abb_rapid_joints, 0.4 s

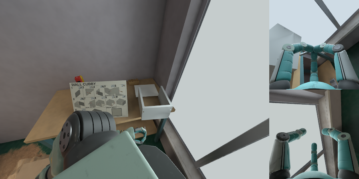R joints 31 50 -112 126 41 -140 44, 251 -347 724, 53 -50 -69, -14 75 -65, 50, tips 0 -33 147, 28 16 147, -29 17 146. L joints -41 12 18 117 114 -42 -8, 298 255 815, 87 -44 -22, -49 -81 -32, 1, tips 0 6 132, 9 -5 132, -8 -4 132. Torso joints 405. Base. Head 55 40. Camera 71 69 1451, 44 63 -64, 82 -58 0
T_ROB_R: MoveAbsJ [31.0,50.1,-112.5,126.0,40.5,-140.5,44.3], vmax, fine, tool0;
T_ROB_R: g_MoveTo 49.7;
T_ROB_R: Set_thumb [0.0,-32.7,146.6];
T_ROB_R: Set_index [28.3,16.3,146.6];
T_ROB_R: Set_middle [-28.8,16.6,146.3];
T_ROB_L: MoveAbsJ [-41.0,11.8,17.9,117.2,114.4,-42.0,-8.5], vmax, fine, tool0;
T_ROB_L: g_MoveTo 0.6;
T_ROB_L: Set_thumb [0.0,6.3,132.3];
T_ROB_L: Set_index [8.7,-4.5,131.6];
T_ROB_L: Set_middle [-7.7,-4.4,131.6];
Set_torso [405.5];
Set_base [0.0,0.0,0.0];
Set_head [54.7,39.6];

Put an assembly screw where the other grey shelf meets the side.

T_ROB_R: g_MoveTo 50.0;
T_ROB_R: Set_thumb [0.0,-32.7,147.2];
T_ROB_R: Set_index [28.2,16.7,146.4];
T_ROB_R: Set_middle [-28.5,17.0,146.4];
T_ROB_L: MoveAbsJ [-40.2,8.6,22.2,119.9,135.0,-44.1,-5.4], vmax, fine, tool0;
T_ROB_L: g_MoveTo 0.0;
T_ROB_L: Set_thumb [0.0,2.4,129.5];
T_ROB_L: Set_index [-0.3,-0.6,124.7];
T_ROB_L: Set_middle [-0.6,-2.4,127.6];
Set_base [0.1,-0.1,0.0];
Set_head [54.6,39.6];
